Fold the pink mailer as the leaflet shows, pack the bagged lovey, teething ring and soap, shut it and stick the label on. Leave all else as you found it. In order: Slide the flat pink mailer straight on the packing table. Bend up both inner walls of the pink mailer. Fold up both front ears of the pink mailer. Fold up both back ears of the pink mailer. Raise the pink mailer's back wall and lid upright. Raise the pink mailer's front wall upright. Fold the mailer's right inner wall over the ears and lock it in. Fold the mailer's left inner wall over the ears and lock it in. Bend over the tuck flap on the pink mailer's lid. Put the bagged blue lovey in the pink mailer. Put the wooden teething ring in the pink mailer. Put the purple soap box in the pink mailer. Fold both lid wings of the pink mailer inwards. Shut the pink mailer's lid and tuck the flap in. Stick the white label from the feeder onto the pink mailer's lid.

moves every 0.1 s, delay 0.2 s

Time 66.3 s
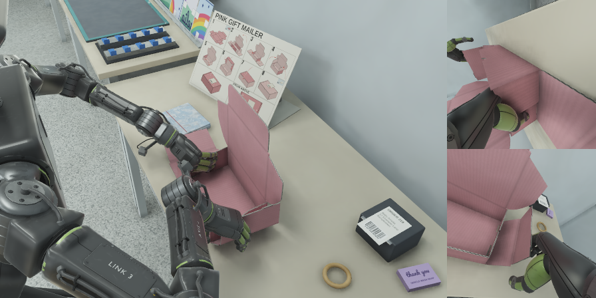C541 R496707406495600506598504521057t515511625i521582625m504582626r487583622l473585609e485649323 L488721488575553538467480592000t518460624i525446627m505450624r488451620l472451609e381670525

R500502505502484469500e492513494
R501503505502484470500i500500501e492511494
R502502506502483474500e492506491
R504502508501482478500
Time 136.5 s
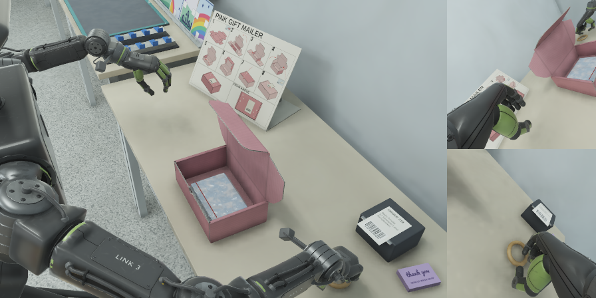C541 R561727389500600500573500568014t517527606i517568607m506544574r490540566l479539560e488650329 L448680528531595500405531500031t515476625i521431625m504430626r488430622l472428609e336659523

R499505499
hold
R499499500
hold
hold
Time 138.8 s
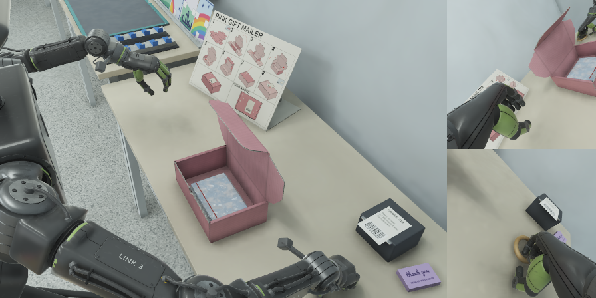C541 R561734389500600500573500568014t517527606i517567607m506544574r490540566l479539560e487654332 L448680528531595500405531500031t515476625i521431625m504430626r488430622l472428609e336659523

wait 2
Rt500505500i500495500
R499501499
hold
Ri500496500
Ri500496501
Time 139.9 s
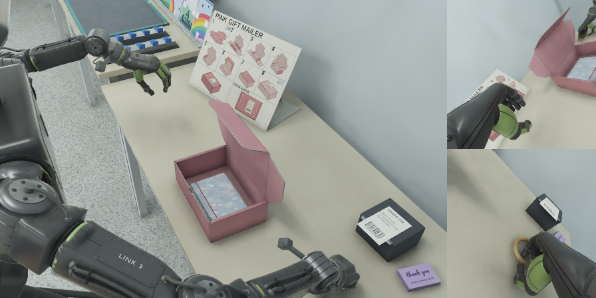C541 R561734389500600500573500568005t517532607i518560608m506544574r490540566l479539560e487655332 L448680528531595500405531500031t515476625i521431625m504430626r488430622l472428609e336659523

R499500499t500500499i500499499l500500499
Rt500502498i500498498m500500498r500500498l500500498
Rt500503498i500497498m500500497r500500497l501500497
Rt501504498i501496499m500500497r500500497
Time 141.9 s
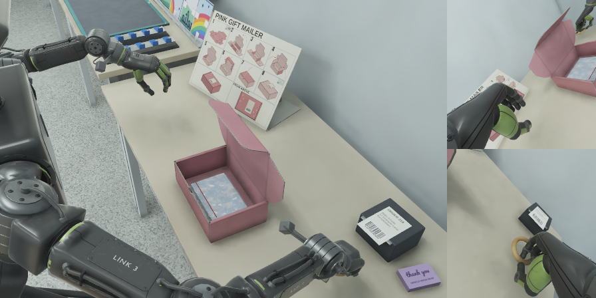C541 R561719389500600500573500568002t517535606i519557608m506545563r490543556l478542551e487648327 L448680528531595500405531500031t515476625i521431625m504430626r488430622l472428609e336659523

hold
hold
R475495503493504505500
R450491507486508509500
R443486509486511508500
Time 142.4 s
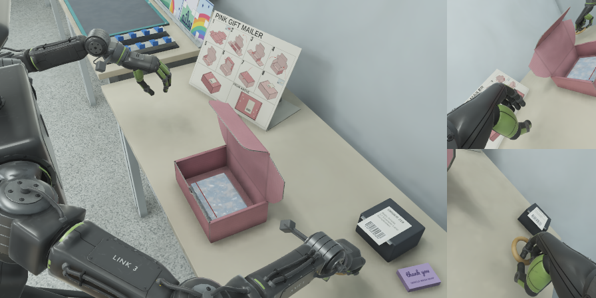C541 R559719389499600498574502567002t517535606i519557608m506545563r490543556l478542551e487647326 L448680528531595500405531500031t515476625i521431625m504430626r488430622l472428609e336659523

R444483511490513505500e501485496
R443479514496516502500e499489494
R443474516502519499500e497494493
R445472520506519496500
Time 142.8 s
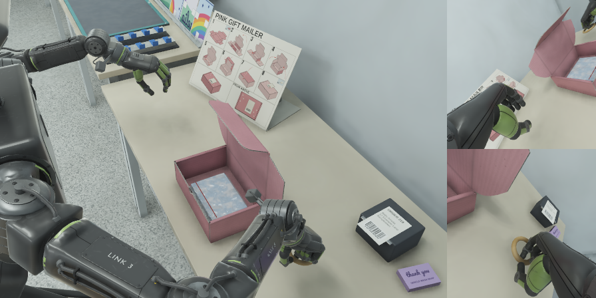C541 R535712394488598483583520552002t517535606i519557608m506545563r490543556l478542551e487640323 L448680528531595500405531500031t515476625i521431625m504430626r488430622l472428609e336659523

R449472524508518495500
R458481533507512496500
R469491541504506496500
R474498546501501497500e517509548
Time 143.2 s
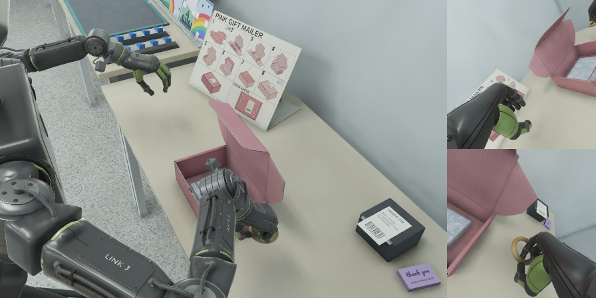C541 R512701404491599495595510529002t517535606i519557608m506545563r490543556l478542551e486639321 L448680528531595500405531500031t515476625i521431625m504430626r488430622l472428609e336659523

R476500549501498497500e515507551
R476502551501496497500e511509554
R475504552501494497500e507510554
R475507554502490498500e502510553
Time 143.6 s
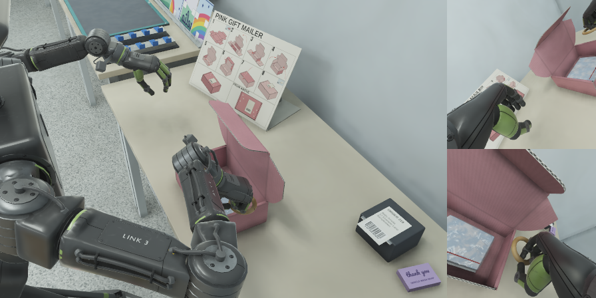C541 R501700425496600498596505529002t517535606i519557608m506545563r490543556l478542551e493643340 L448681528531595500405531500031t515476625i521431625m504430626r488430622l472428609e336658523

R476510556502487498500e497511552
R476514559501483499500e494509551
R478516558501481499500e491509547
R486510537502487499500e493506528
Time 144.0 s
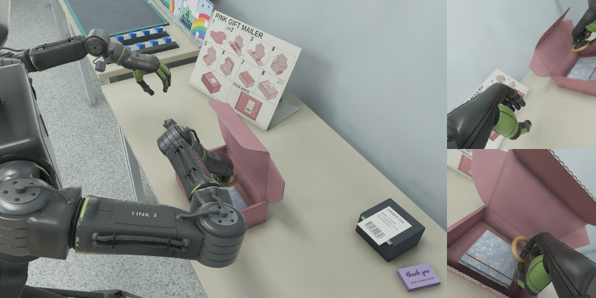C541 R490705450499600499590501544002t517535606i519557608m506545563r490543556l478542551e495648364 L448680528531595500405531500031t515476625i521431625m504430626r488430622l472428609e336659523

R495503512
R500499499501499500500
hold
R500501498t502504498
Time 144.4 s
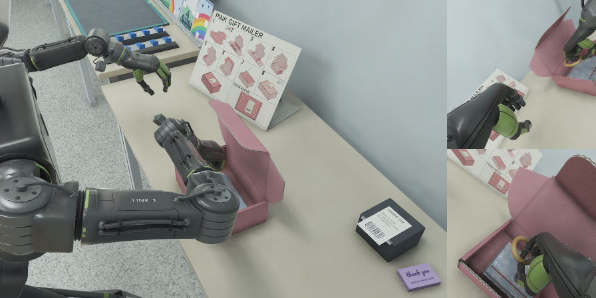C541 R486709464500600500582500557002t517535606i519557608m506545563r490543556l478542551e492650377 L448680528531595500405531500031t515476625i521431625m504430626r488430622l472428609e336659523

R500515500
R500531501500499500500
R500535500
R500529499
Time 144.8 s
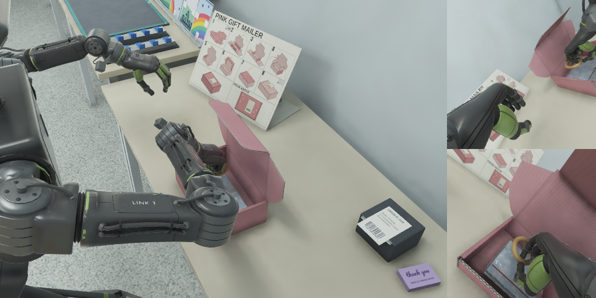C541 R486713464500600500582500558002t518534606i519557608m506545563r490543556l478542551e491652377 L448680528531595500405531500031t515476625i521431625m504430626r488430622l472428609e336659523

R499521498e496508503
R499514499e497505503
R500506499
hold
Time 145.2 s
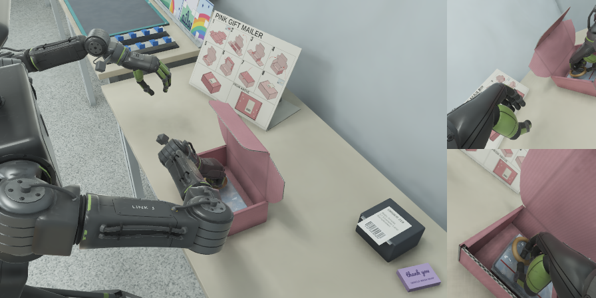C541 R486725464500600500581500558002t518534606i519557608m506545563r490543556l478542551e489658377 L448680528531595500405531500031t515476625i521431625m504430626r488430622l472428609e336659523

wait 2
R500499499
Rt500503499
Rt500501499i500499499
Rt500499500i500501500
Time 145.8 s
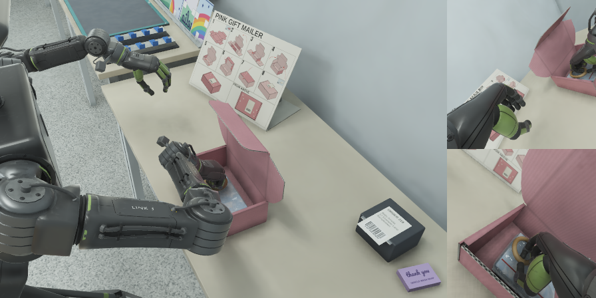C541 R486727464500600500581500558002t518534606i519557607m506545563r490543556l478542551e488659377 L448680528531595500405531500031t515476625i521431625m504430626r488430622l472428609e336659523

Rt500497500i500503500
Rt500495500i500505500
Rt500493500i499508500m500499505r500498503l500499501
Rt500496500m500499506r500498506l501498505
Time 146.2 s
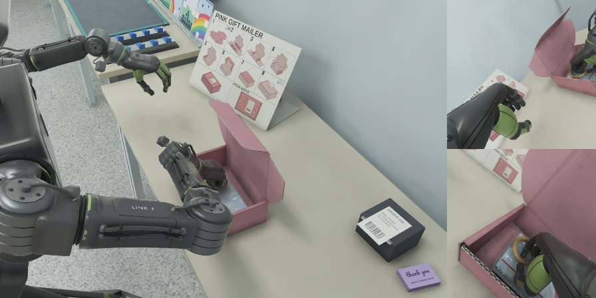C541 R486727464500600500581500558005t518532606i519559608m506545563r490543556l478542551e488659377 L448680528531595500405531500031t515476625i521431625m504430626r488430622l472428609e336659523

Rm500500506r500499505l500498504
Rm500500506r500500503l501499505
R500496499m500499505r500500502l501499504
R500493499t499501500r500500502l501499504
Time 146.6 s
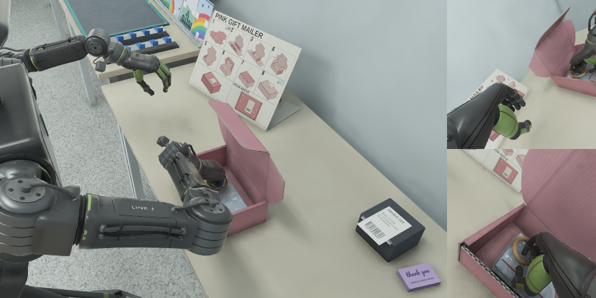C541 R486727464500600500581500558014t518527606i518566608m506544569r490541561l478540555e488659377 L448680528531595500405531500031t515476625i521431625m504430626r488430622l472428609e336659523

R499485498m500500502r500500502l500500502
R499476498r500500502l500500501
R499464499r500500502
R499456499e508476501
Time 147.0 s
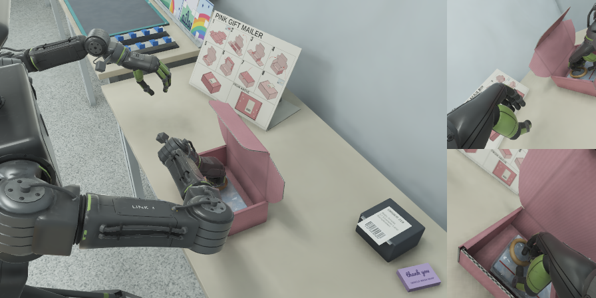C541 R486722464500600500581500558013t517528606i518567608m506543574r490541564l479539559e489658377 L448680528531595500405531500031t515476625i521431625m504430626r488430622l472428609e336659523

R499469499
R500488499
hold
hold
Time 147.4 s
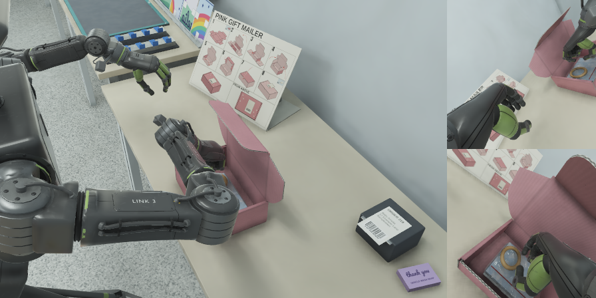C541 R486708464500600500581500558013t517528606i518567608m506544574r490541565l479539559e492650377 L448680528532595500405532500031t515476625i521431625m504430626r488430622l472428609e336658523

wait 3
R499500498
hold
hold
R500499499
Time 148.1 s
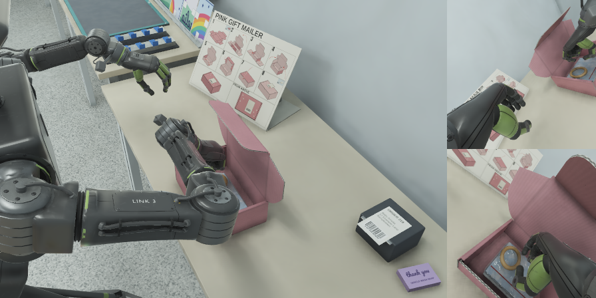C541 R486709464500600500581500558013t517528606i518567608m506544574r490541565l479539559e492650377 L448680528531595500405531500031t515476625i521431625m504430626r488430622l472428609e336659523

hold
Rt500499501i499501502
Rt501495507i499507510m499500510r500499504l500500501
Rt502482517i500522517m499508530r499499521l501497511
Rt501472517i501529514m498536546r497522548l499507536
Rt500468508i504527504m499558537r497552550l495539546
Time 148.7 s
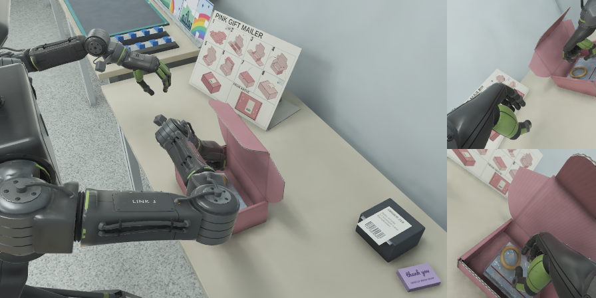C541 R486709464500600500581500558019t518524611i517573616m506543581r490540569l479539560e492650377 L448680528531595500405531500031t515476625i521431625m504430626r488430622l472428609e336659523

Rt497479500i502512499m499551517r498564529l491565528
Rt497489498i503507499m500527503r500539507l494551506
Rm500510500r501516498l499525494
Rr500507499l501508496
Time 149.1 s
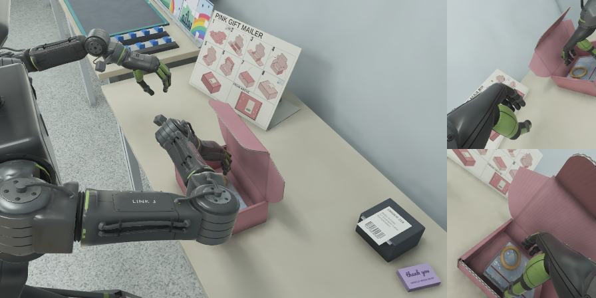C541 R486709464500600500581500558096t517490624i520603625m504601626r487596623l472589609e492650377 L448680528531595500405531500031t515476625i521431625m504430626r488430622l472428609e336659523

R503492488501501498500l501505497
R509477466502504495500l500503498
R515468449503506493500e511483455
R519470444503507494500l500499501e508482449
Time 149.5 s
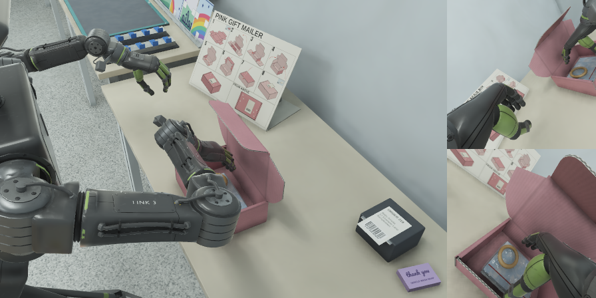C541 R487706461502600501582498557096t516488623i521605624m504606626r487607622l472603603e492650375 L448681528531595500405531500031t515476625i521431625m504430626r488430622l472428609e336659523

R522479444501507496500e503486447
R525489445500507498500l500501500e497490447
R529497447498507501500e493492447
R533501447497507503500e489491450
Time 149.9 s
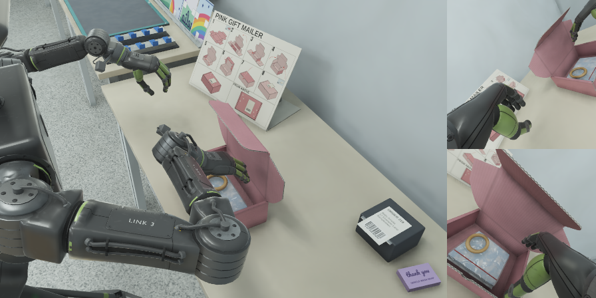C541 R496695437510599503587489548096t516488623i521605624m504606626r487607622l472603603e495643353 L448680528532595500405532500031t515476625i521431625m504430626r488430622l472428609e336659523

R537504448497507504500e487488452
R540504449497507504500
R541505450497507503500
R541505452498506503500
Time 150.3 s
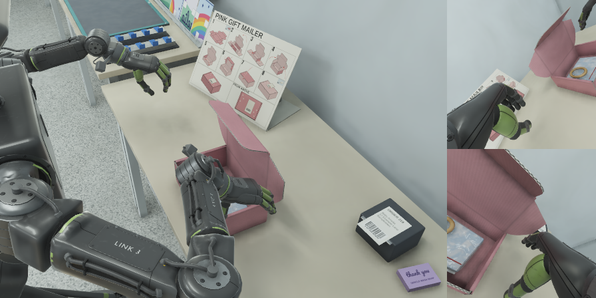C541 R512697414506600499592495539096t515488623i521605624m504606626r487607622l472604603e491639330 L448681528532595500405532500031t515476625i521431625m504430626r488430622l472428609e336659523

R543506454499506502500
R544506457500505500500e488496481
R546507460501505500500e492497488
R550508463502505500500e496499494
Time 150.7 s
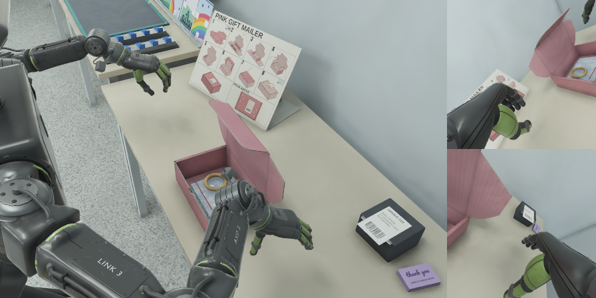C541 R530700393502600496595500530096t515488623i521606624m504606626r487607622l472604603e484637316 L448680528531595500405531500031t515476625i521431625m504430626r488430622l472428609e336659523

R552510465503504499500e500501500
R554510468503504499500
R545508476502503499500
R523504489501502499500
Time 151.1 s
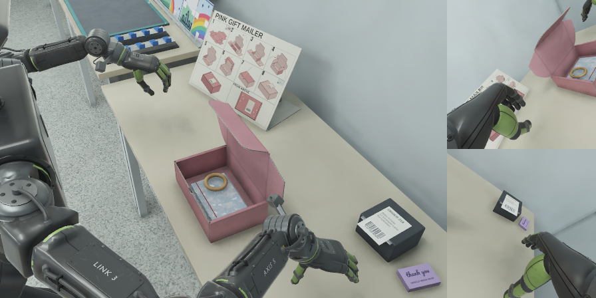C541 R553704377501600499597499524096t515488623i521606624m504606626r487607622l472604603e482636313 L448680528531595500405531500031t515476625i521431625m504430626r488430622l472428609e336659523

R504499498
hold
hold
R499499500
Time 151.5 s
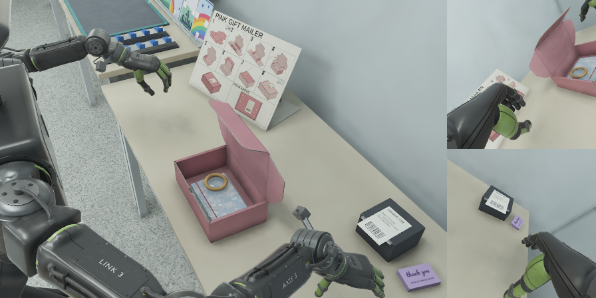C541 R562706372502600500598498521096t515488623i521606624m504606626r487607622l472604603e483637315 L448680528531595500405531500031t515476625i521431625m504430626r488430622l472428609e336659523

hold
R500500501
hold
hold
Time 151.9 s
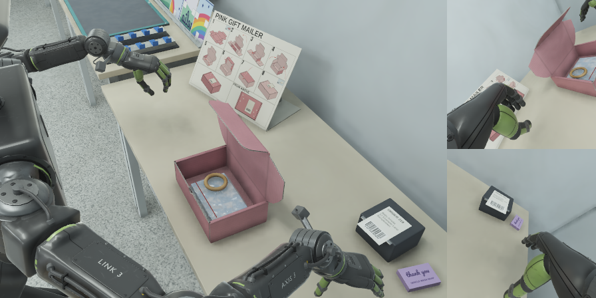C541 R562706373502600500598498521096t515488623i521606624m504606626r487607622l472604603e483637315 L448680528531595500405531500031t515476625i521431625m504430626r488430622l472428609e336659523

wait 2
R499499500 B505500500
B514499500
B525498500
B535497500
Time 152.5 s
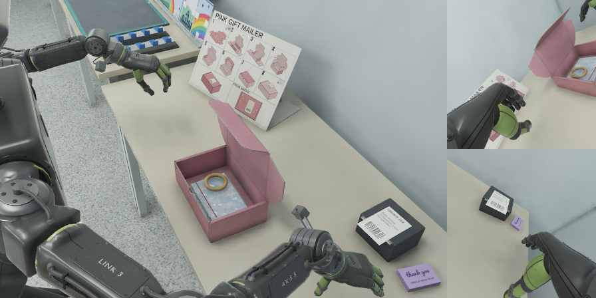C541 R562706373502600500598498521096t515488623i521606624m504606626r487607622l472604603e484637316 L448680528532595500405532500031t515476625i521431625m504430626r488430622l472428609e337659523

B543496501
B548496501
B551496501
B553496500
